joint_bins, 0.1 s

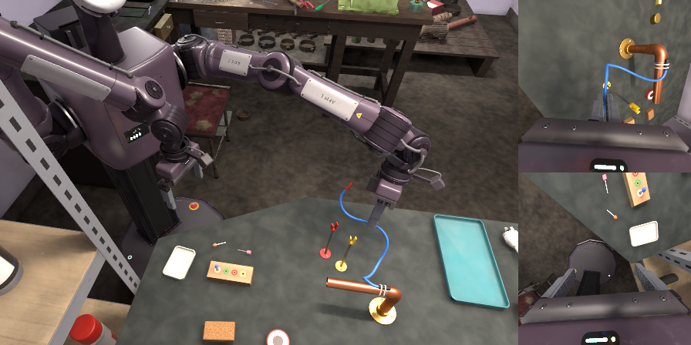R joints 166 4 -128 133 -23 40 -160, 303 -29 946, 3 -5 -100, 26 -96 6, 110. L joints 104 10 -141 22 -57 72 -43, 714 214 939, 9 -41 -91, 22 -88 42, 5. Torso joints 618. Camera 797 -286 1621, -44 48 -76, 74 67 0

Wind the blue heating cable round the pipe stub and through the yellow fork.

128 128 128 128 128 128 128 255 130 129 132 129 139 132 140 0 128
